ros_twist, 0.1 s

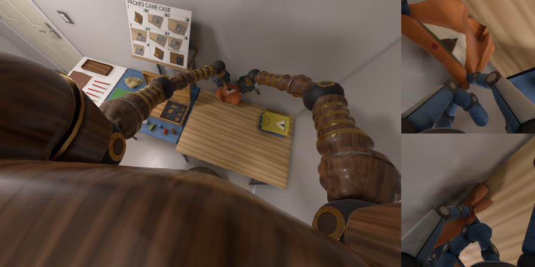R 899 -69 239, 42 9 -90, -91 2 -42, 5, tips 0 -10 179, 140 0 161, -3 14 180, 26 0 113. L 902 98 238, 42 -10 -90, -91 2 -42, 2, tips 0 8 177, -26 0 114, 2 -13 179, -140 0 160. Base. Head 18 69. Camera 96 18 1127, 34 11 -93, 31 -95 0

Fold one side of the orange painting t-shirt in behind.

right_twist: {linear: {x: -0.054, y: -0.003, z: -0.063}, angular: {x: -0.01, y: -0.07, z: 0.00}}
right_gripper: {position: 0.000}
right_thumb: {thumb_x: 0.000, thumb_y: 0.000, thumb_z: 0.000}
right_index: {index_x: 0.000, index_y: 0.000, index_z: 0.000}
right_middle: {middle_x: 0.000, middle_y: 0.000, middle_z: 0.000}
right_ring: {ring_x: 0.000, ring_y: 0.000, ring_z: 0.000}
left_twist: {linear: {x: -0.053, y: -0.002, z: -0.071}, angular: {x: -0.03, y: -0.04, z: 0.00}}
left_gripper: {position: 0.000}
left_thumb: {thumb_x: 0.000, thumb_y: 0.000, thumb_z: 0.000}
left_index: {index_x: 0.000, index_y: 0.000, index_z: 0.000}
left_middle: {middle_x: 0.000, middle_y: 0.000, middle_z: 0.000}
left_ring: {ring_x: 0.000, ring_y: 0.000, ring_z: 0.000}
cmd_vel: {linear: {x: 0.000, y: 0.000}, angular: {z: 0.00}}
head: {pan: 0.00, tilt: 0.00}
